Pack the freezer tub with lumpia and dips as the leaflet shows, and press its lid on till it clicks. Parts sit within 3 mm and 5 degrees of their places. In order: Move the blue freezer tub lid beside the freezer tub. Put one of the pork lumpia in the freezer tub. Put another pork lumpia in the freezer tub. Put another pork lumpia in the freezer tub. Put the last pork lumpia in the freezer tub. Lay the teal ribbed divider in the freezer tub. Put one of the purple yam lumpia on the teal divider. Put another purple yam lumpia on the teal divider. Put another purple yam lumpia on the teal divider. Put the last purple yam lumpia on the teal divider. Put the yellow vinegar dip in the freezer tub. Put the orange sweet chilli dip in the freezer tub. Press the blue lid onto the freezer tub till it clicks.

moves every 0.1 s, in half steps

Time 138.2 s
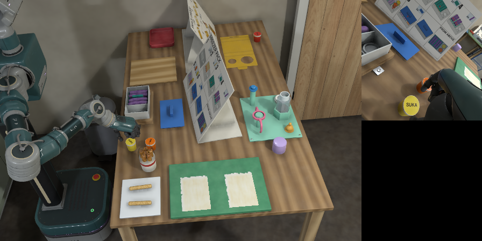C545 R428783511500600500597500526035t515513624i515581626m507544575r490540566l478539560e366717432

R498536504t500509500i500492500
R498532504t500502500i500498500
R498520504t501507499i501494499m500500498r500500499l501500499
Rt500502500i500496500m499500500r500500501l501500500
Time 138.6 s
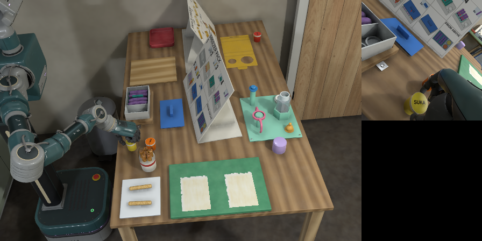C545 R428789511500600500597500526027t515518624i515576625m507544574r490540566l478539560e368719433

Rt500503500i500495500
Rt500499500i500501500m500500501r500500501
Rt500504500i500496499m500500499r500500499l500500499
Rt501508499i501492499m500500497r500500497l500500498
Rt501512498i501488498l501500497
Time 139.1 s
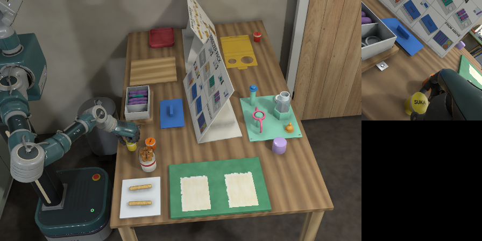C545 R428789511500600500597500526023t515520624i515573625m506544572r490540565l479539558e368719433

Rm500500497r500500497
Rt501512498i501489498m500500497r500500497l501501497
Rm500500497r500500497
R498496501m500500497r500500497l500500498
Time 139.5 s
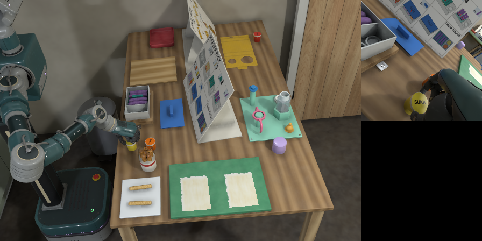C545 R428789511500600500597500526022t515521624i515572625m506544569r490540561l479540555e368719433

R498478501m500500497r500500497l500500498
R497454502
R498428504i501488498m500500497r500501497l500501498
R499414511499500498500
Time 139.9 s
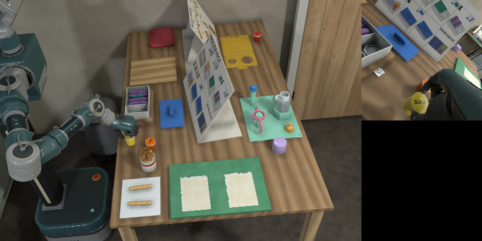C545 R428778512500600500597500526022t515521624i515572625m506544565r490540558l479540553e366717432

R502422539501500494500e525476509
R506444569503500490500m500501498r500501499l500501499
R509472589503500485500
R509490599505500484500
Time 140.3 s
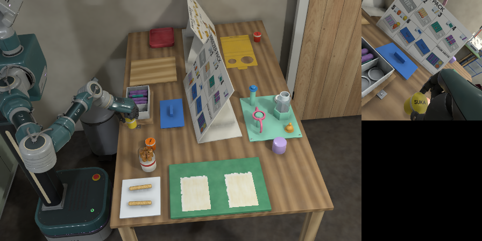C545 R430768526509600502596491526022t515521624i515572625m506545563r490541557l478541552e377714438

R509498602505500484500t500511498r499501499l500501499
R509500602505500484500
R509504602504500482500
R508506595505500484500r500502499e567524580
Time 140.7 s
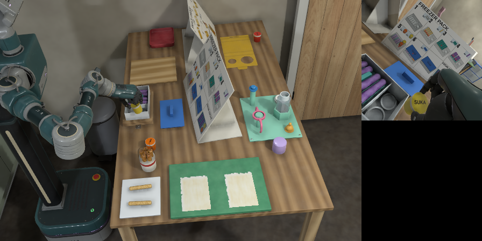C545 R433769548521598505594478525022t514521624i515572625m506545563r490542556l478542551e396719454

R507514573504500489500e546520563
R504520548e528516542
R500516523500500497500e512514521
hold
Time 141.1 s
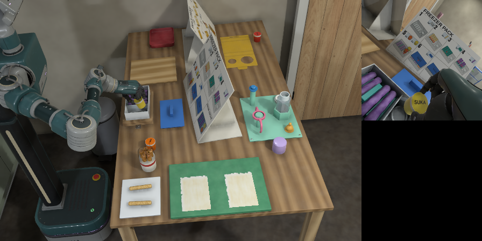C545 R435772557525597506593474525022t514521624i515572625m506545563r490543555l478542551e403723464

hold
hold
R497514502
R498528501
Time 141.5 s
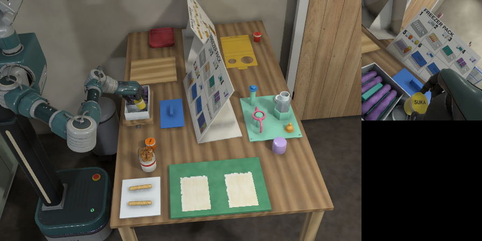C545 R435774557525597506593474525022t514521624i515572625m506545563r490543555l478542551e403724464

R497534500
R497532500
R498528501
R497526502
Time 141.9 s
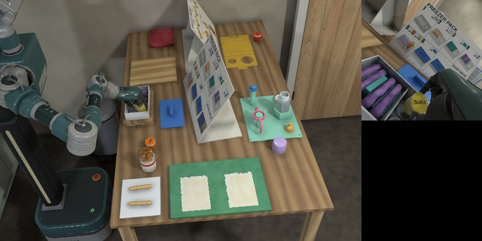C545 R435780556525597507593474525022t514521624i515572625m506545563r490543555l478542551e402728464

R497526502
R498526501t501508499i501491499e498508501
R498516501t500503500i500497500
Rt500499500i500501500
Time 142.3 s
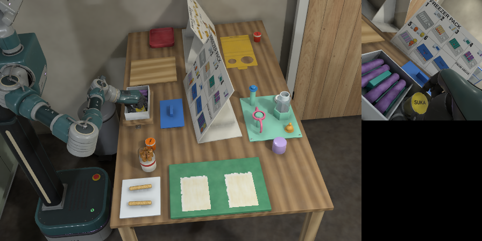C545 R435785556525597507593474525023t514520624i515572626m506545563r490543555l478542551e402730465

Rt500499500i500501500
Rt500498500i500502500
Rt500498500i500502500
Rt500497500i500503500
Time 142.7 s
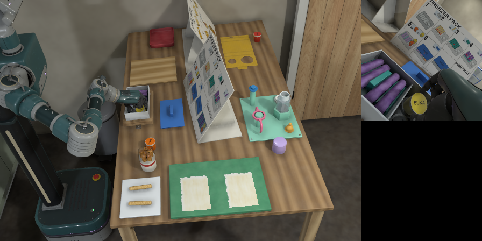C545 R435785556525597507593474525027t514518624i515575626m506545563r490543555l478542551e402730465

Rt500498500
hold
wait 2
R498498501
hold
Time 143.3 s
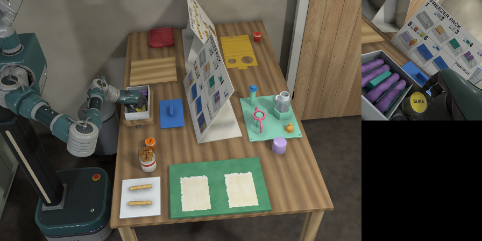C545 R435785556525597507593474525029t514516624i515577626m506545563r490543555l478542551e402730465

Ri500501499
hold
hold
Ri500501500m500500501r500499501l500500501
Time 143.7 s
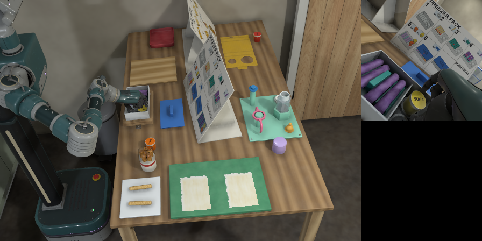C545 R435785556525597507593474525029t514516624i515577625m506545563r490543555l478542551e402730465

R498494501
R498476501
R500456497498498501500t500497500i500503501m500499503r500499502l500500501
R507454477496488505500t500496500i500504500m500499506r500497503l501498504
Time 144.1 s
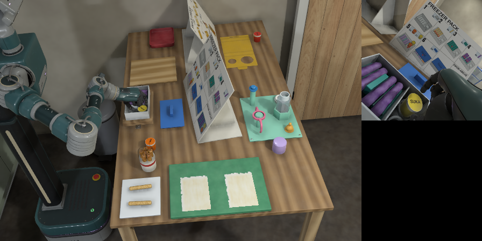C545 R435780556525597506593474525030t514516624i515578625m506544564r490542557l478542552e402728464

R514460453495478509500t501496500m500499507r500498506
R520476434493470511500m500500506r500500504l501498505e443446420
R523490429491466512500m500500505r500500503l500499504e439450428
R523496429493466513500r500500502l501499503e439460438
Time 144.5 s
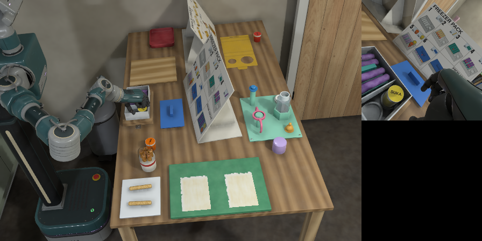C545 R439775543516599505588484545035t515512624i515582625m506543572r490541562l478540557e392717449

R525498428493468513500r500499503l500500502e445464449
R525502422493468513500r500500502
R527506418491466512500r500500502l500500501
R528514412493470511500
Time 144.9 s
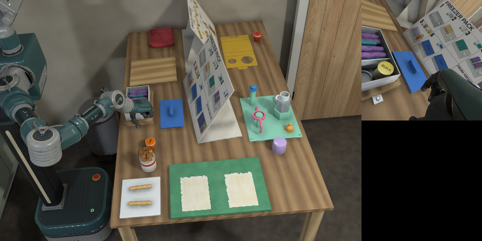C545 R444776526505600502575495565035t515512624i515582625m506543574r490540565l478539559e381711440

R528522412495478509500r500500501
R523526429496486505500
R513524452
R504514476
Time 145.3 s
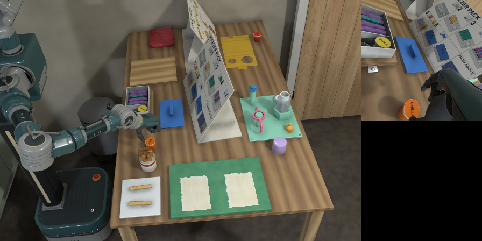C545 R449780511500600500568500573035t515512624i515582625m506543574r490540566l479539560e376712437

hold
hold
hold
hold
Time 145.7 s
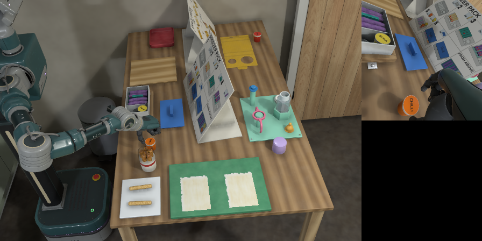C545 R449781509500600500568500574035t515512624i515582625m506543574r490540566l479539560e376712437

R497514502
R496530505t500503500i500497500
R496538505t500508500i500491500e509508505
R495534504t500501500i500498500e511504507
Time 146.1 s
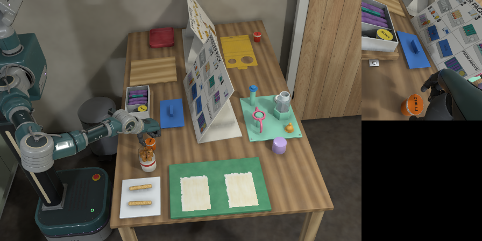C545 R449787510500600500568500574031t515515624i515579625m506543574r490540566l479539560e377713438

R497520502t500505500i501495500m500500499r500500499l500500499
R497506502t500501500i500498500m500500501r500500501l501500500
Rt500504500i500496500
Rt500504500i500496500m500500501r500500501
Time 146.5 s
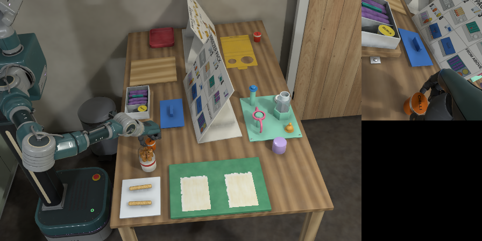C545 R449790510500600500568500574025t515519624i515574625m506543575r490540566l479539560e378713438

Rt500505500i500496500
Rt500501500i500496500
Rt500503499m500500499r500500499
Rt500508499i501492499m500500497r500500497l500500498
Rt500512498i501490498l500500497
Rt501511498m500500497r500500497
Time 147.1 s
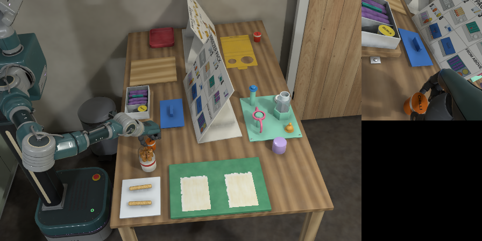C545 R449790510500600500568500574022t515520624i515572625m506543573r490540565l479539559e378713438

R497494502t501513498i501488498m500500497r500500497l501500497
R497474502m500500497r500500497
R498448504t501512498m500500497r500500497l501500498
R496420505m500500497r500500497l500500498
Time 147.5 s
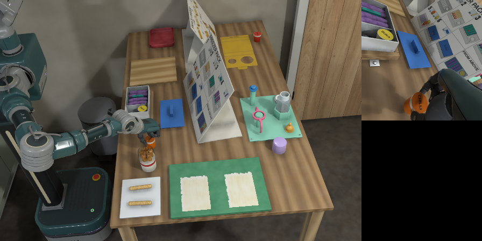C545 R449784510500600500568500574021t515521624i515572626m506543569r491540561l480539555e377712437

R491406515
R476422547497498502500m500500497r500501497l500500498
R460454579495500504500e533476523
R455480598494500505500e546474533
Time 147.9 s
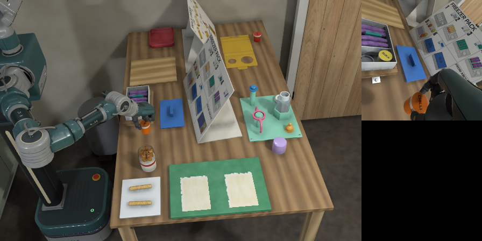C545 R445770516499600499567501574021t515521624i515572626m506543566r491540558l479539553e378707439

R451494604495500506500m500501498r499501499l500501499
R449500603495500506500
R449498603496500505500
R447500602496500505500m500501499r500501499l500501499
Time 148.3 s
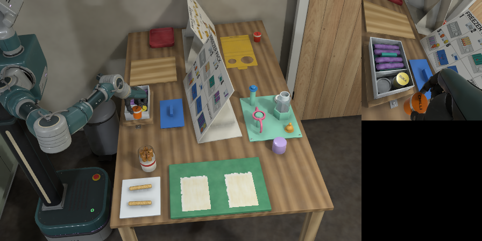C545 R434768540495600494568507573022t515521624i515572626m506544563r490541557l479540552e391703449

R451504596495500504500
R463514577
R473520554r500502499l500501500
R484514525501498502500
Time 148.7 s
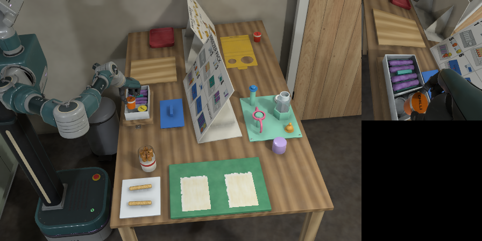C545 R427771557493599492567510573022t515521624i515572626m506545563r490542556l478541551e402704462

R493504508
R498498501500500500500
hold
hold
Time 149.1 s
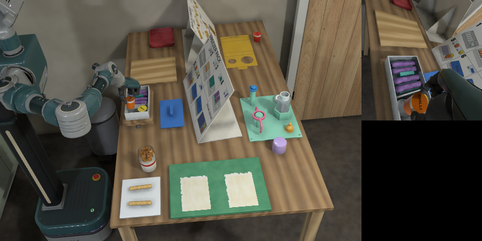C545 R426771557493599492567510573022t515521624i515572626m506545563r490543556l478542551e402704462

R498514501
R499530498
R499534498e503512500
R498530501
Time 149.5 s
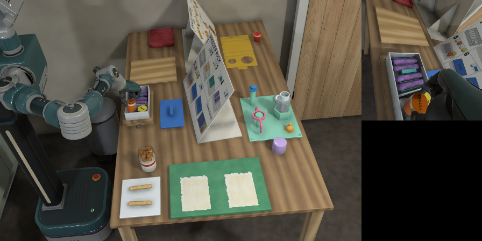C545 R426776557493599492567511573022t515521624i515572626m506545563r490543556l478542551e403706463

R497528502
R497530502
R498526501
R498524501t501509498i501490498
